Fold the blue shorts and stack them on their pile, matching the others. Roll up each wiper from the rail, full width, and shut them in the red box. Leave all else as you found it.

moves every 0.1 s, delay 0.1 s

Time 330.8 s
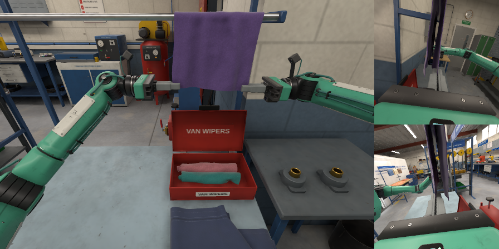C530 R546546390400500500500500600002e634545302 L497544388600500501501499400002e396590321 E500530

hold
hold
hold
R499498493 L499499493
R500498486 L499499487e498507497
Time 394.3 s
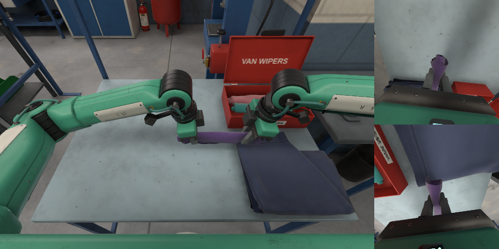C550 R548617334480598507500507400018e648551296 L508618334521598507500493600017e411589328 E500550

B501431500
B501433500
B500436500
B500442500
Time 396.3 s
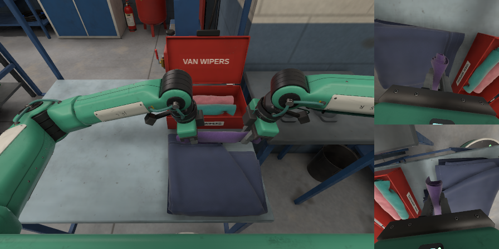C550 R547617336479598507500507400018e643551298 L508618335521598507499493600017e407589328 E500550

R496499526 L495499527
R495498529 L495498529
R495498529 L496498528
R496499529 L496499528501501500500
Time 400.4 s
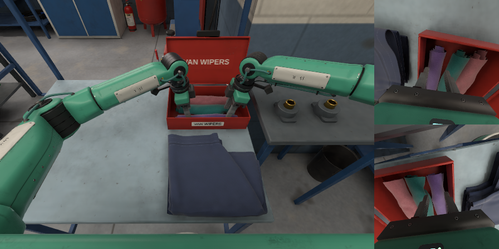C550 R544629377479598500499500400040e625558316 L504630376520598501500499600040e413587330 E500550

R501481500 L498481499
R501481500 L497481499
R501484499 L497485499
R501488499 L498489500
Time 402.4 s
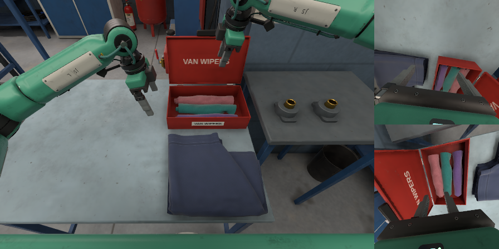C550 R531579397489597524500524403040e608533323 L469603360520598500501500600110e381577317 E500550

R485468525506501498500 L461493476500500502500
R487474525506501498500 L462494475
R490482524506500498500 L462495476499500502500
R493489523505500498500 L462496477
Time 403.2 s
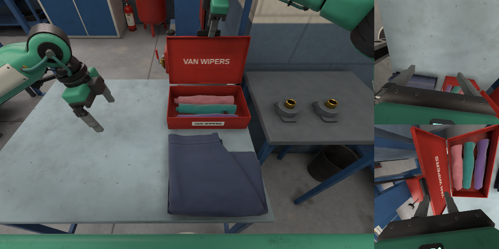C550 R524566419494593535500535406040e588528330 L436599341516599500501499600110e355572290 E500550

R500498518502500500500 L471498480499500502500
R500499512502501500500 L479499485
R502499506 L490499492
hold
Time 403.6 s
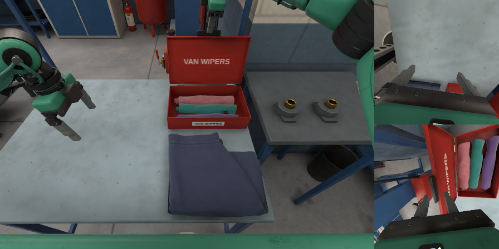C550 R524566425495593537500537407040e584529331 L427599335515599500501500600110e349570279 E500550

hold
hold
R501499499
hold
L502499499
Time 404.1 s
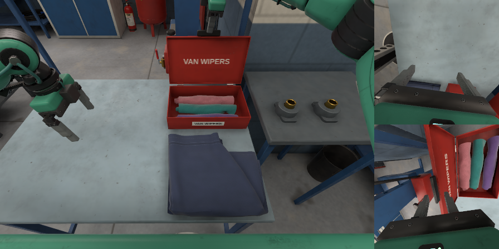C550 R524566425495593537500537407040e583529331 L427599335515599499501500600110e349570279 E500550

L503499499
hold
hold
hold
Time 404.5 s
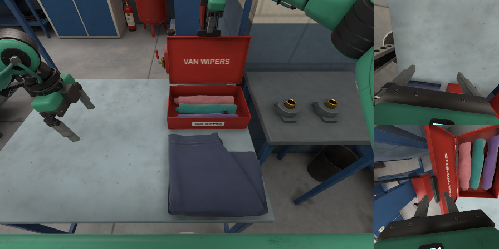C550 R524566425495593537500537407040e583529331 L427599335515599499501500600110e349570280 E500550

R502503503500500500497
R502507507
R501510507501500500497
R501511504
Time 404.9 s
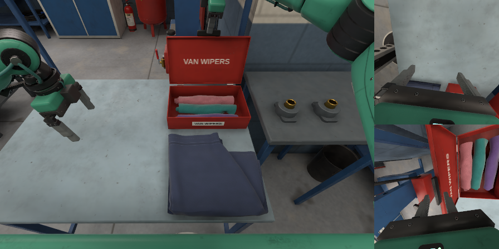C550 R524569428495593537500537407034e582531332 L427599335515599499501500600110e349570280 E500550

R501512501500500500497
R501512499
R500507496501500500497
R501501492
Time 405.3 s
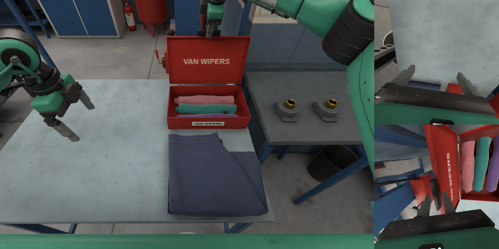C550 R524574428495592538500538407028e583533332 L427599335515599499501500600110e349570280 E500550

R502497488502500500497
R502496484502500500500e514493494
R502497480503500501500e517494495
R502498478503500501500e519496494
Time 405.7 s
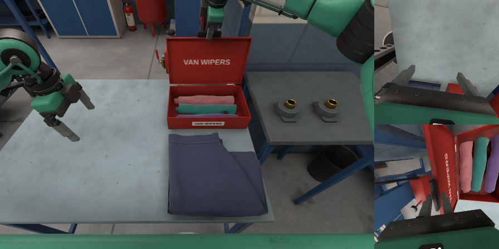C550 R524573422495591541500541409025e590530330 L427599335515599499501500600110e349570280 E500550

R502499475503500500500
R501500473504500500500
R501501471505500500500
R501503470504500500500
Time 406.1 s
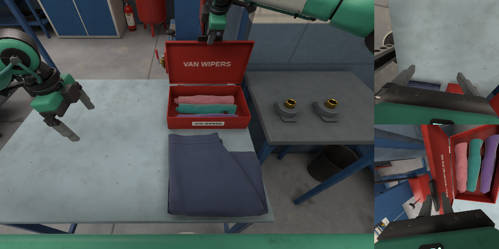C550 R524573411495588547500547412025e599528326 L427599335515599499501500600110e349570280 E500550

R502505469504500500500
R502507469505500500500
R502509470505500500500
R501511471504500500500
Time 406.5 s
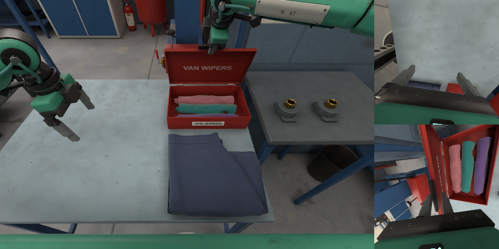C550 R524576399495584553500553415025e607527322 L427599335515599499501500600110e349570280 E500550

R501513472504500500500
R501514473504500500500
R502515473504500500500
R501517474505500500500e507503497
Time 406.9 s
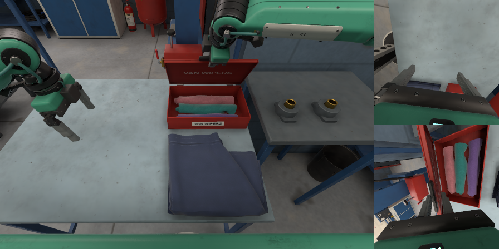C550 R524582388495581559500559419025e613528320 L427599335515599499501500600110e349570280 E500550

R501519475505500500500
R501519476505500500500
R501521477505500500500
R501522480505500500500
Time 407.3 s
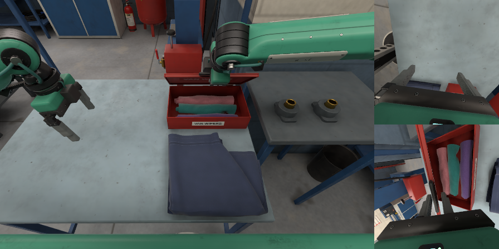C550 R524591378495576565500565424025e615531319 L427599335515599499501500600110e349570280 E500550

R501522482504500500500
R501521484504500500500
R501520486504500500500
R501519488503500500500
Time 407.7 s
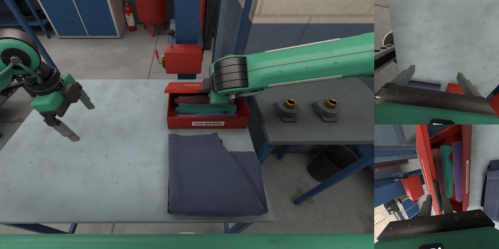C550 R524600371495572569500569428025e616537321 L427599335515599499501500600110e349570280 E500550

R501516490503500500500e499508503
R501515492503500500500
R501511494
R501509495502500500500
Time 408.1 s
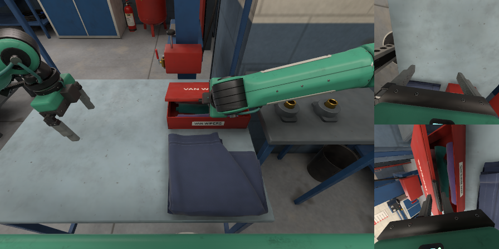C550 R524606368495569572500572431025e615540322 L427599335515599499501500600110e349570280 E500550

R501505497
R501502498
hold
hold
hold
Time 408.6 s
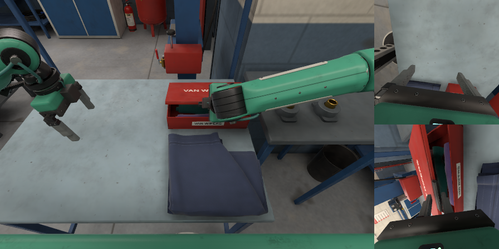C550 R524608367495568573500573431025e615541322 L427599335515599499501500600110e349570280 E500550

hold
R502498499
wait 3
R501503499
R500507498501500500500
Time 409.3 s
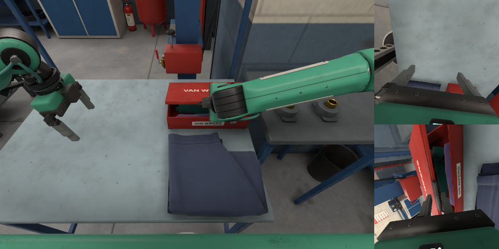C550 R524608367495568573500573431025e615542322 L427599335515599500501500600110e349570280 E500550

R500510497502500501500
R500511496502500501500
R500512496502500500500
R500512496502500500500
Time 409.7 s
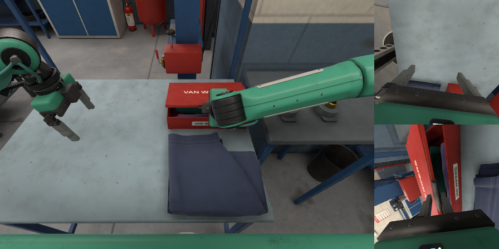C550 R524613366495566575500575433025e614546323 L427599335515599499501500600110e349570280 E500550

R501512496502500500500
R501511496502500500500
R501510497502500500500e495505503
R501509498502500500500e497505502
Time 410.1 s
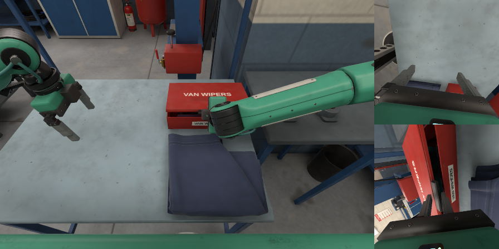C550 R524618365495564576500576435025e613549324 L427599335515599499501500600110e349570280 E500550

R501507498
R501506498501500500500
R501504499
R501505499501500500500
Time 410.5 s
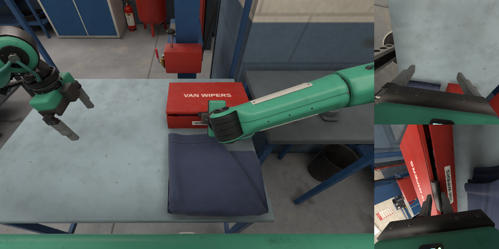C550 R524620365495563577500577437025e613551325 L427598335515599500501500600110e349569280 E500550

R501505499
R500504499501500500500
R500503499
R501503499501500500500
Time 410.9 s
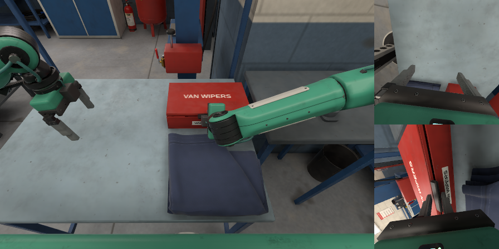C550 R524623365495562578500578438025e612552325 L427598335515599499501500600110e349569280 E500550

R501503499
R501503499
R501502499
R501502499
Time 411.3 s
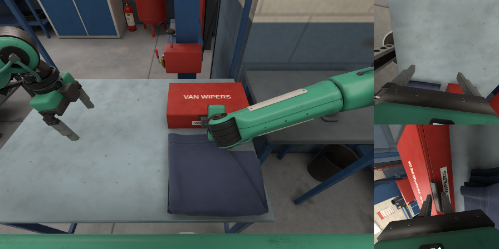C550 R524624365495562578500578438025e612554325 L427598335515599499501500600110e349569280 E500550

hold
hold
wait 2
R500497490500500500509
R500493481499500500500
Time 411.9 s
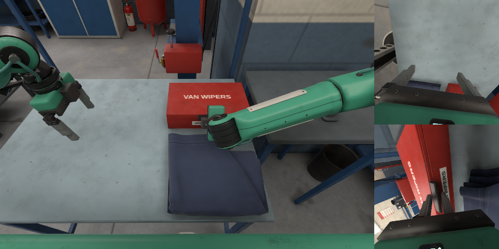C550 R524624364495562578500579438026e612554325 L427598335515599499501500600110e349569280 E500550

R500489479497500501500
R502486482496500501500e504488497
R503485484495500500500 Le500497500
R504483485494500500500
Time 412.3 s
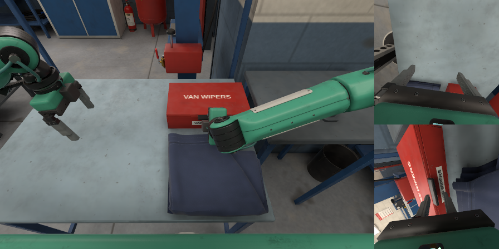C550 R524620356494565576499576435034e613549324 L427598335515599499501500600110e349569280 E500550

R505480487494499501500
R506480489494499501500
R505486493
hold
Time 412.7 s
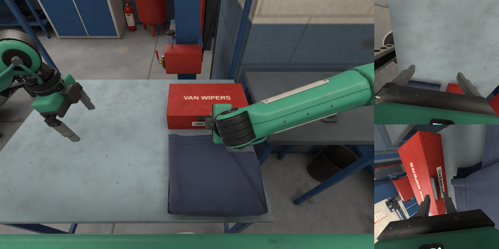C550 R526613352493571570499570429034e617545321 L427599335515599499501500600110e349570280 E500550

hold
hold
R507492495496500500540
R515484490492500501540
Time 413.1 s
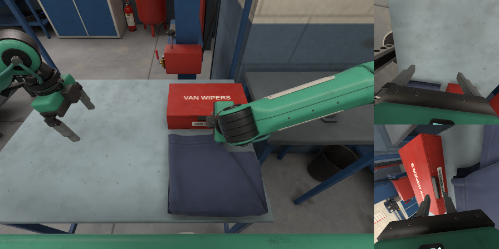C550 R526613351493572569500569428034e619544320 L427599335515599499501500600110e349570280 E500550

R525475484488499501540
R533471480485499501540
R537472478484499501532
R538476476483498502500e541489453
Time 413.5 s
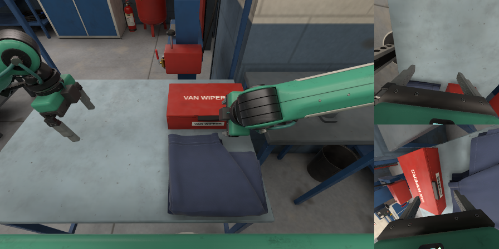C550 R537602345492583555499555416108e634537306 L427599335515599500501500600110e349570280 E500550

R539480476484499502500e537495453
R541482477486500501500e535501453
R542485476487500501500
R544487476487499501500
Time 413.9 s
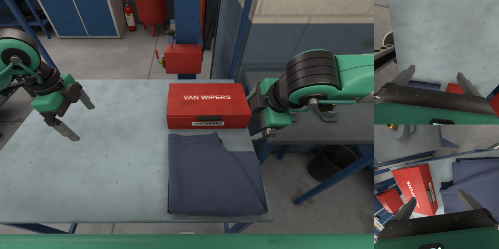C550 R553594335489593536499536407110e649536285 L427599336515599499501500600110e349570280 E500550

R546489475487499501500
R545492476488500501500
R538495479490500501500
R528498484492500500500
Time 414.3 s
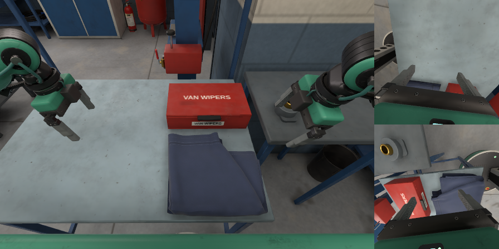C550 R571590325486597519499519402110e659544265 L427599336515599500501500600110e349570281 E500550

R516499492
hold
hold
hold
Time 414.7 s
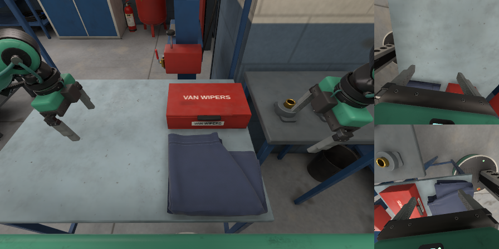C550 R577590323486598514499514401110e660546262 L427599336515599499501500600110e349570281 E500550

hold
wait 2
R499500499
hold
hold
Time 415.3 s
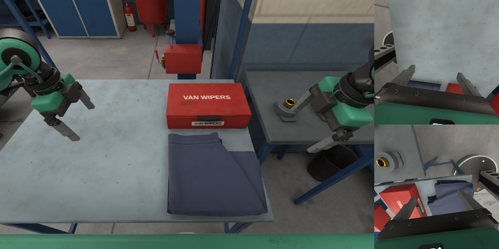C550 R577590323486598514499514401110e660546262 L427599336515599499501500600110e349570281 E500550

hold
hold
hold
hold
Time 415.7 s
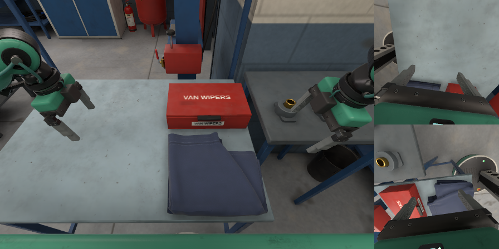C550 R577590322486598514499514401110e660546262 L427599336515599499501500600110e349570281 E500550

hold
hold
hold
hold
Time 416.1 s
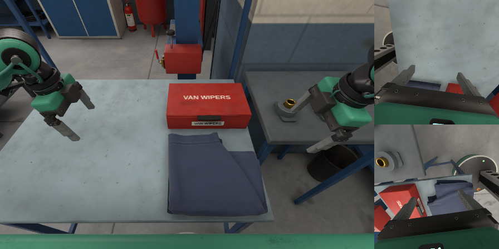C550 R577590322486598514499514401110e660546262 L427599336515599499501500600110e349570281 E500550

done
